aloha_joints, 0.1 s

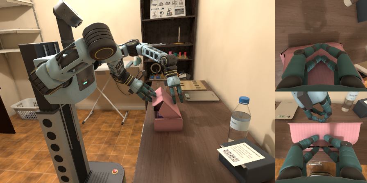R joints 121 9 -119 123 -126 74 32, 461 10 941, 76 4 -64, 5 -100 0, 12, tips 18 -14 131, 19 14 131, -19 14 131, -19 -14 131. L joints 105 17 -114 71 -66 54 -42, 599 12 914, 21 -33 -92, -2 -94 33, 0, tips 19 6 131, 19 -7 130, -19 -6 129, -19 7 130. Torso joints 631. Base. Camera 508 -763 1270, -15 92 -36, 99 13 -7
[1.827, 0.296, -1.985, 1.239, -1.153, 0.945, -0.734, 0.00, 0.019, 0.006, 0.131, 0.019, -0.007, 0.130, -0.019, -0.006, 0.129, -0.019, 0.007, 0.130, 2.110, 0.158, -2.075, 2.152, -2.191, 1.294, 0.554, 0.11, 0.018, -0.014, 0.131, 0.019, 0.014, 0.131, -0.019, 0.014, 0.131, -0.019, -0.014, 0.131, 0.631, 0.000, 0.000, 0.000]

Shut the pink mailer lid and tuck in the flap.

[1.825, 0.293, -1.985, 1.237, -1.153, 0.944, -0.733, 0.00, 0.019, 0.004, 0.130, 0.019, -0.003, 0.129, -0.019, -0.005, 0.129, -0.019, 0.003, 0.129, 2.074, 0.107, -2.138, 2.152, -2.332, 1.340, 0.665, 0.11, 0.019, -0.015, 0.132, 0.019, 0.014, 0.131, -0.019, 0.014, 0.131, -0.019, -0.014, 0.131, 0.631, 0.000, 0.000, 0.000]
